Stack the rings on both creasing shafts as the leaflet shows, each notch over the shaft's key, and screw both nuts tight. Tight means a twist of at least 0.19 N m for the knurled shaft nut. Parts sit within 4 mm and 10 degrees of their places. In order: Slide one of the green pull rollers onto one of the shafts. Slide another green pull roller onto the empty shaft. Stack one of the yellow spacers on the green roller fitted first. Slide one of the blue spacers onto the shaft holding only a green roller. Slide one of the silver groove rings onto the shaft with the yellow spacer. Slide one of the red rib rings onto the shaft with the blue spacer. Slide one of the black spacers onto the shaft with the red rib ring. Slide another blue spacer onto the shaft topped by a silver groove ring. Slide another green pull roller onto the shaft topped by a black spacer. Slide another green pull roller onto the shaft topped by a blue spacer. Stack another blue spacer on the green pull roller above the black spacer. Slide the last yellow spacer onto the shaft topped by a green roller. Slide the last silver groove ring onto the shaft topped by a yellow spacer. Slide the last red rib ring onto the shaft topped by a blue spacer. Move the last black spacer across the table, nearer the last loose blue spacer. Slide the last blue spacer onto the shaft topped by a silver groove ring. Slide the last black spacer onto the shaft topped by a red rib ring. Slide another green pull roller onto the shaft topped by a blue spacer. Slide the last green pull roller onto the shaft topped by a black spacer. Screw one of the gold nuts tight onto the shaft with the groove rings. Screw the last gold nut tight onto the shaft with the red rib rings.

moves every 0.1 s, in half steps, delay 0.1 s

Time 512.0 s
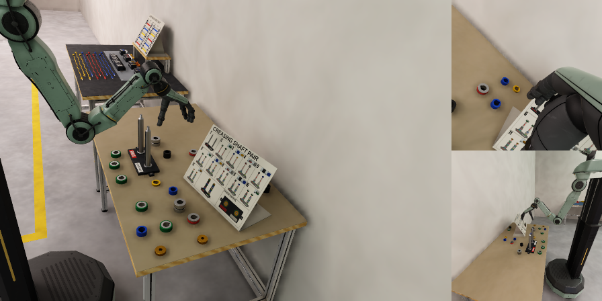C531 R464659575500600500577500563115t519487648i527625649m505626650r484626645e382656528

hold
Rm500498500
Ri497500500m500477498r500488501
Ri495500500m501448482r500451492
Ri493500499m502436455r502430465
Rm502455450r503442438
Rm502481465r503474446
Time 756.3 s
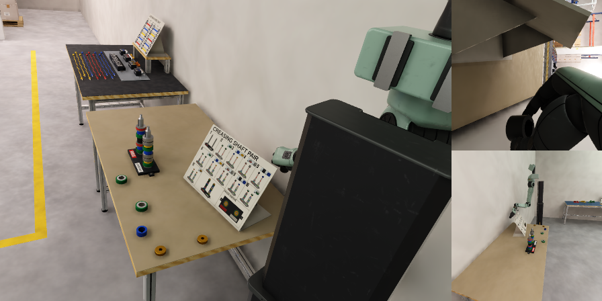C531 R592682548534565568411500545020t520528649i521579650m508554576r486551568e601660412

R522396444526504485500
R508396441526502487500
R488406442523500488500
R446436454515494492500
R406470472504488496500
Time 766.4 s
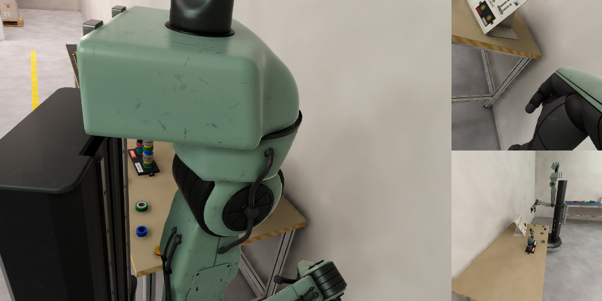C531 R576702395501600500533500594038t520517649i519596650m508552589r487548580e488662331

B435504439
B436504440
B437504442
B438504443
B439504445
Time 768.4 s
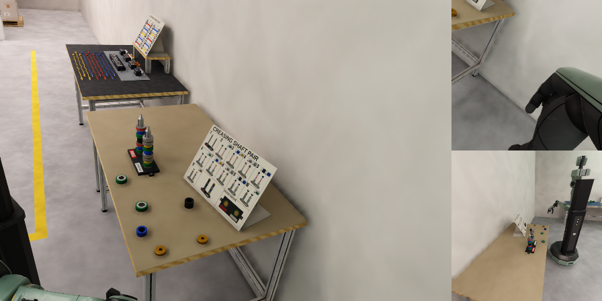C531 R494702357501600499586500551038t520517649i519596650m508552589r487548580e389662362

B493500495
hold
B497500498
B493500499
B488500502
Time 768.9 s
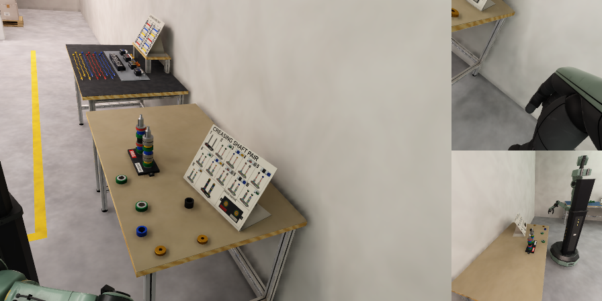C531 R492702358501600499586500550038t520517649i519596650m508552589r487548580e387662364

B483500505
B478500508
B474500511
B469500513
B464500514
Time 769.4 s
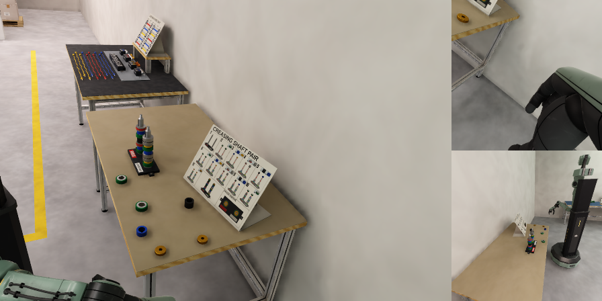C531 R483702367501600499586500551038t520517649i519596650m508552589r487548580e377662373

R498498502 B460499516
B455499517
B452499516
B449499517
B446498518
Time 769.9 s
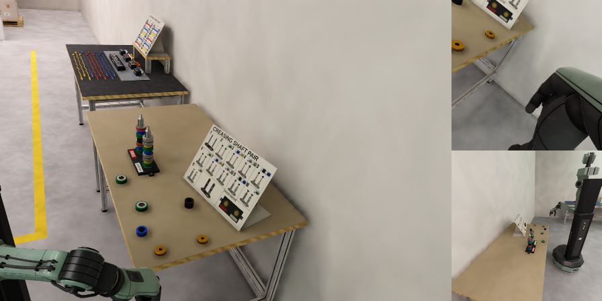C531 R465702387501600499583500555038t520517649i519596650m508552589r487548580e358662389

B442498517
B440498516
B439498516
B437498516
B436498515
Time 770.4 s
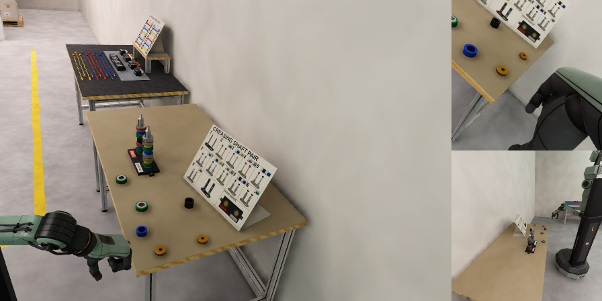C531 R439702414501600499579500561038t520517649i519596650m508552589r487548580e331662409

B435498515
B435498515
B435499515
B435499514
B436499516
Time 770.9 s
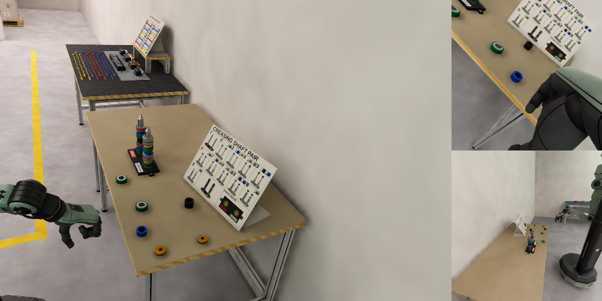C531 R408702440501600499575500566038t520517649i519596650m508552589r487548580e301662428

B438499516
B439499515
B441499514
B444499514
B447499513
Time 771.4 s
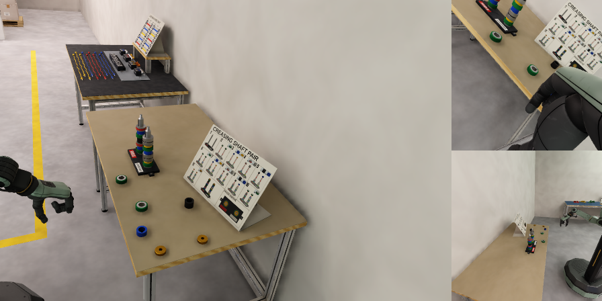C531 R378702463501600499571500570038t520517649i519596650m508552589r487548580e272662445

B450499512
B453499511
B457499510
B462499509
B466499508
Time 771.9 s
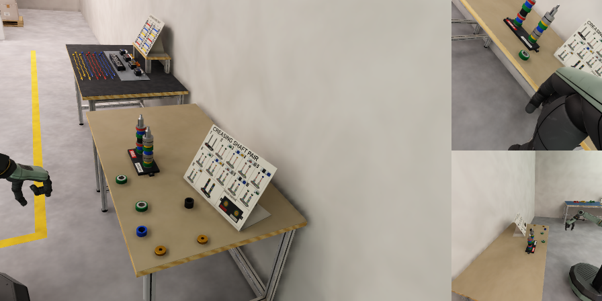C531 R353702480501600499568500573038t520517649i519596650m508552589r487548580e250662456

B470499506
B474499505
B479500504
B485500502
B490500503
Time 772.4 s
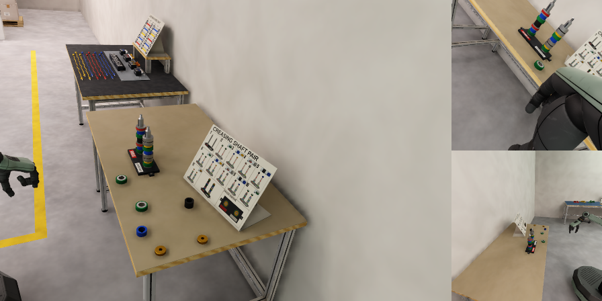C531 R339702488501600499566500575038t520517649i519596650m508552589r487548580e238662461

B495500503
B501500504
B509500509
B517500517
B525500525
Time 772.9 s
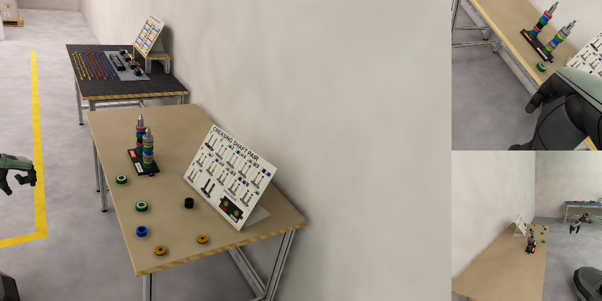C531 R340702490502600499565500576038t520517649i519596650m508552589r487548580e240662460

R504502500500498500500 B532501532
B539501538
B545502541
B550502546
B555502550
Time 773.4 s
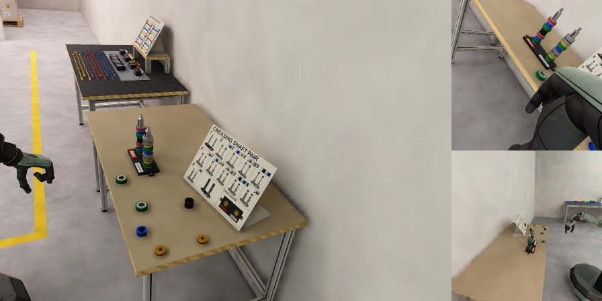C531 R356702497502600499554499584038t520517649i519596650m508552589r487548580e263662455

B558503552
B560503555
B561503555
R500500502 B562503555
B561503554
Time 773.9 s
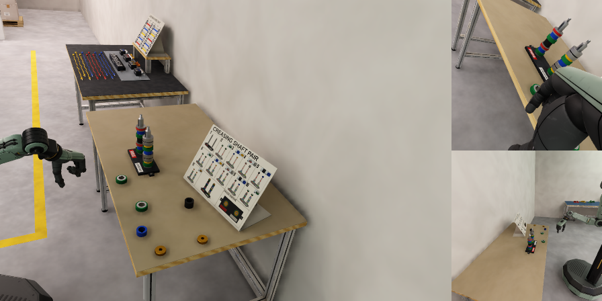C531 R379702513502600500536500593038t520517649i519596650m508552589r487548580e297662452

B558503551
B554503548
B549503543
B544502538
B538502532
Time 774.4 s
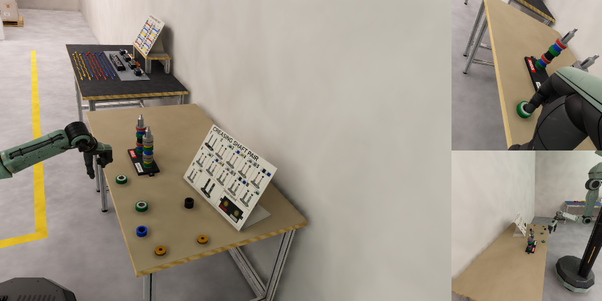C531 R397702531502600500518500598038t520517649i519596650m508552589r487548580e326662456

B531502526
B524501519
B516501511
R498498498 B507501506
hold
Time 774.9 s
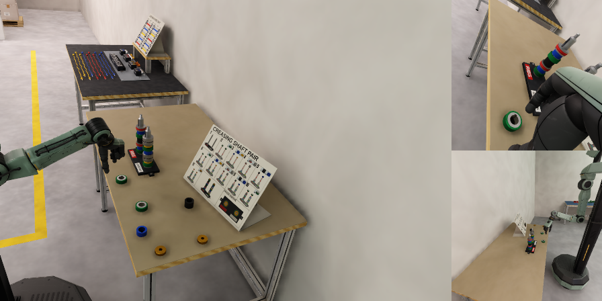C531 R405702540501600500510500600038t520517649i519596650m508552589r487548580e338662459

hold
hold
hold
R518504486500502504500 B500500500
R535508470501504510500
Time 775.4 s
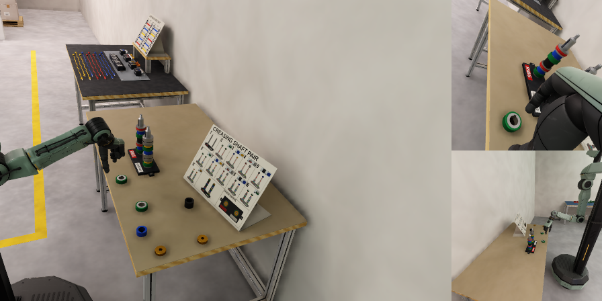C531 R405702540501600500510500600038t520517649i519596650m508552589r487548580e338662460

R551510453502504516500
R565512440502504518500
R576514431502506522500
R580514424501508524500
R581512420502508522500
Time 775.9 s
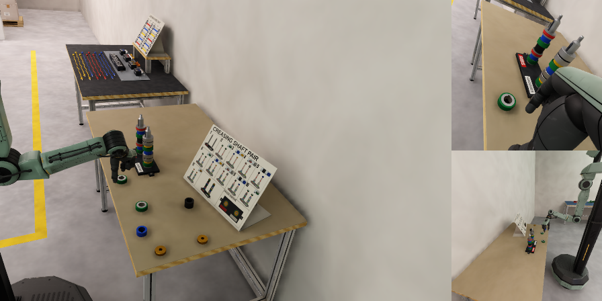C531 R421705524484599504515499599038t520517649i519596650m508552589r487548580e351663466

R579512418502508520500
R575510417502510520500
R573510415500510520500
R573512413500510518500
R571514415502510516500
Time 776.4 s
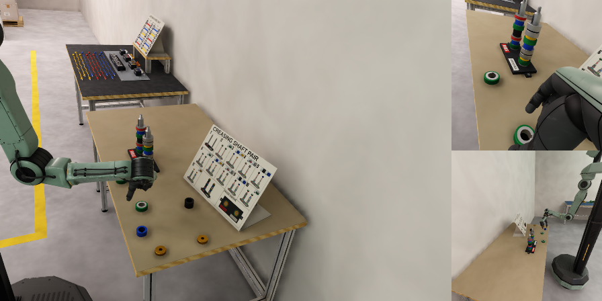C531 R441708501465593509524499597038t520517649i519596650m508552589r487548580e375658464

R565516420503510514500
R558518426503510512500
R549522433501508512500
R540526442501508510500
R529528455501506506500
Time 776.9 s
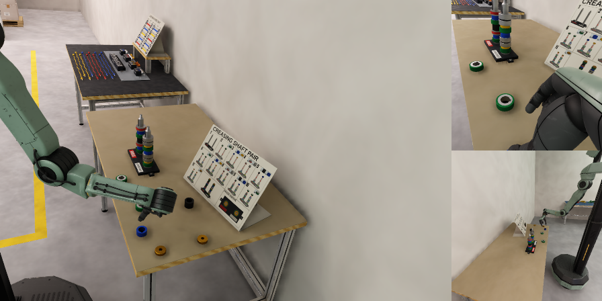C531 R456714481453587517533500595038t520517649i519596650m508552589r487548580e396649455

R511528471500504504500
R499524488
R496512498
hold
hold
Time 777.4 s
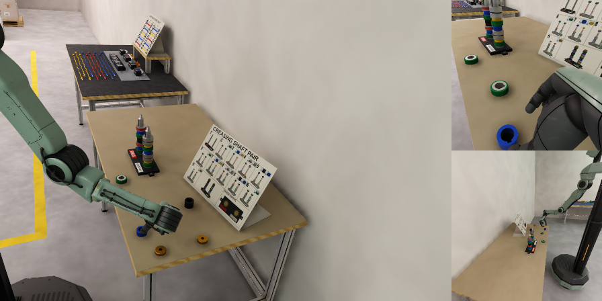C531 R458719476451585519535500594038t520517649i519596650m508552589r487548580e400646453

R500500500500500500500
hold
R496506502t500503500i500497500
R487522507t500505500i500495500
R477536510i500495500
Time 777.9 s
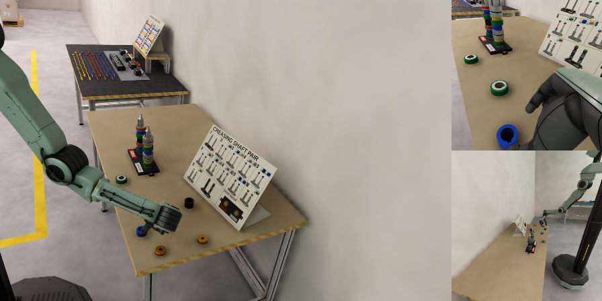C531 R458720476451585518535500594036t520518649i519594650m508552589r487548580e400646453

R471544509t500504500i500494500
R473544509t499504500i500494500
R481534508t500504500i501494500
R487520505t500504500i501494500
Rt500504500i500494500
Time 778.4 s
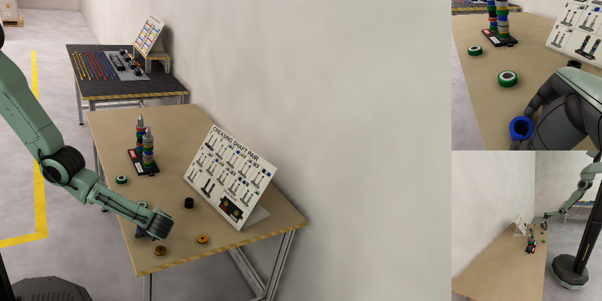C531 R451731478451585519535500594025t519525649i520585650m508552589r487548580e397648454

Rt500505500i500494500
R500500500t500501500i500498500
Rt500506498i501493498m500500499r500500499
Rt501514497i502486496m500500496r500500496
Rt502520495i503481494
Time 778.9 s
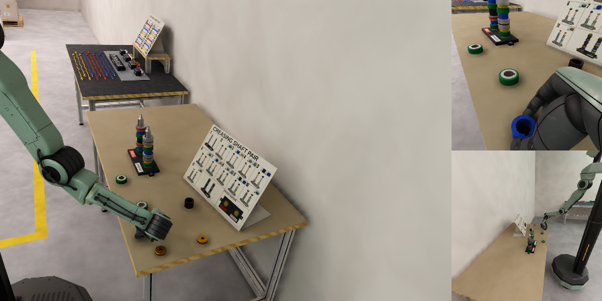C531 R451731478451585518535500594020t519527648i520580650m508553588r487548578e396648454

Ri503482495m500500496r500500496
R500500500t502520495m500500496r500500497
R500492500m500500496r500500497
R500470502t501519496m500500496r500501497
R499452510500504500500
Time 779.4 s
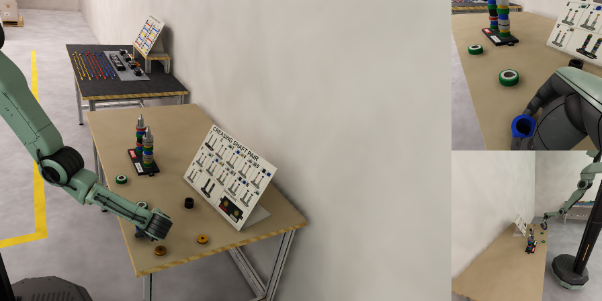C531 R451729478451585518535500594019t520528648i521580650m509553581r487549573e395650454

R495444528502514502500m500500496r500501497
R490444541502520502500
R486446553502524502500m500501497r500501497
R483450567502530504500
R480452574504534504500
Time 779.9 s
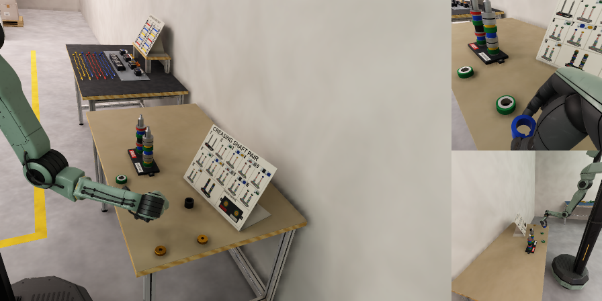C531 R449714491455585528553501585020t519528648i521580650m509554576r486550569e378657460

R479452582504538502500r500501499
R479450588502542502500
R476446592502542500500
R474442596500544498500
R474442594498544498500
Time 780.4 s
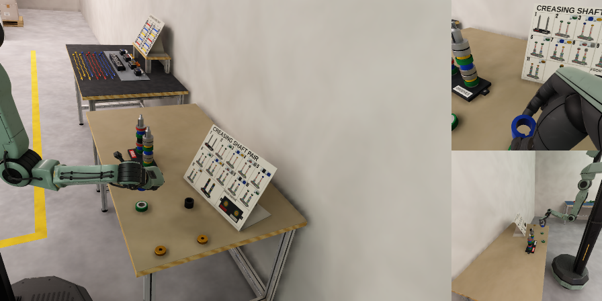C531 R443699516468584543581501558020t519528648i521580650m509554576r486551568e354662465

R477444588498540498500
R479446582500536498500
R482450577500534498500
R481456570500532498500
R481456570502530498500
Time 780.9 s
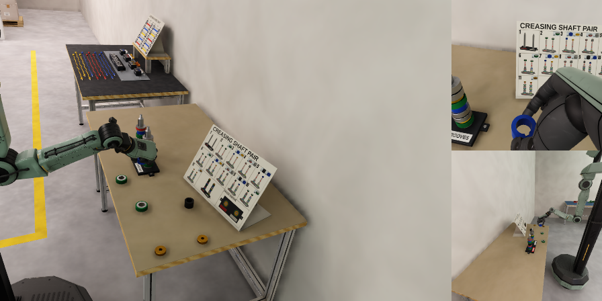C531 R438685538486586549596501527020t519528648i521580650m509554576r486551568e343663464

R481458570502530500500
R483458571502530500500
R484458573502530500500
R482460573502530500500
R482462575502530500500
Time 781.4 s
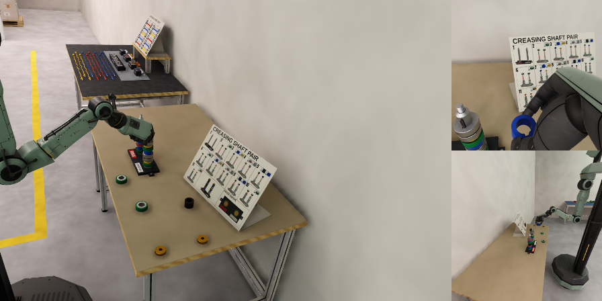C531 R433673558501585552600500498020t519528648i521580650m509554576r486551568e349663468

R484464579502530500500
R489472569500524500500t502519496
R493484552500514500500
R497494528500506502500
R499498508
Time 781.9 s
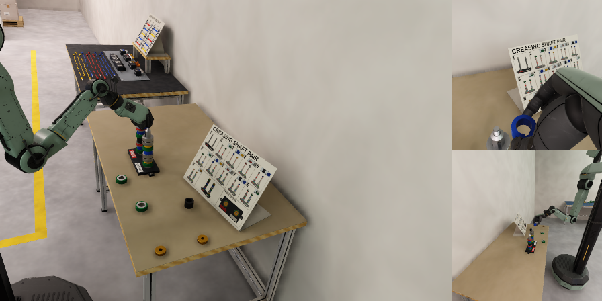C531 R431667574511585551598500479020t520528649i521580650m509554576r486551568e355661482

hold
hold
R502502504
R507508527
R513514548500500498500
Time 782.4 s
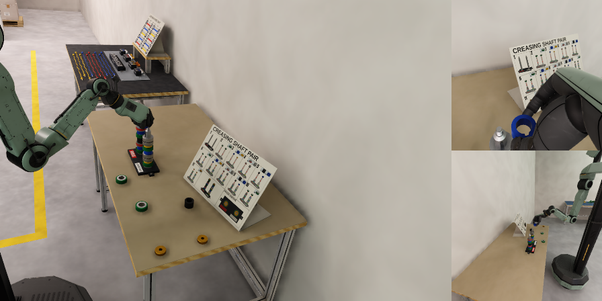C531 R432668577510585551598501479020t520528649i521580650m509554576r486551568e356660484

R515516552500498498500
R512520543
R505522527
R501522510
R500522500
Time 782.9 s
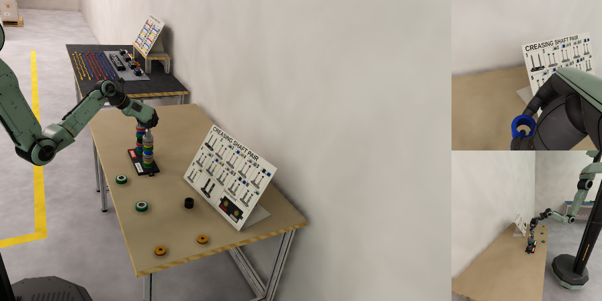C531 R434674586510585551598500480020t520528649i521580650m509554576r486551568e359659489

R500522498
R500522500
R500520500
R500520500
R500522498
